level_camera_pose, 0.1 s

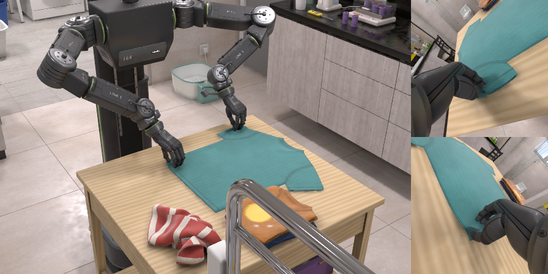R -113 943 1471, 3 100 -1, 90 -3 -42, 24, tips 12 23 103, 18 59 105, 3 61 105, -11 59 102, -23 61 92. L 100 942 1701, 0 100 0, -71 0 71, 0, tips 13 -46 98, 19 -49 106, 3 -50 105, -10 -42 102, -23 -44 92. Base. Camera 1776, 0 50 87, 100 1 0
R472736618503600499590497458024t500500500i500500500m500500500r500500500l500500500 L525735675500600500429500571000t500500500i500500500m500500500r500500500l500500500 B500500500

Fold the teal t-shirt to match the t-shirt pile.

R472737617503600499590497457005t502514496i500492498m500495499r500496500l500496500 L525736675500600500429500571000t506476481i496526486m501513494r500499500l500499500
